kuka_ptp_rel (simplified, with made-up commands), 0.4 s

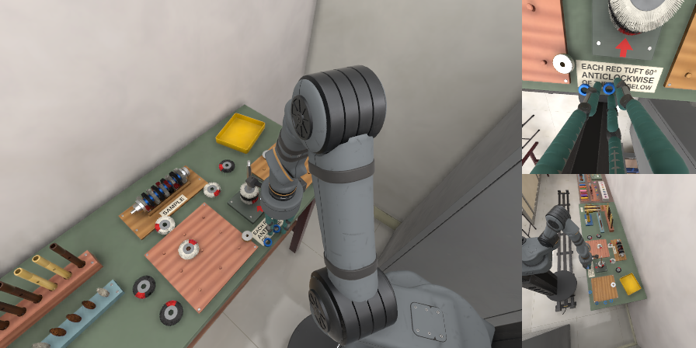R joints -27 57 28 136 -5 19 97, 428 -65 8, 0 0 -100, 74 -67 0, 30. Torso joints 761. Base. Camera 252 240 726, 37 -47 -80, -77 -64 2

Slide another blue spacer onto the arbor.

GRIP(19.6)
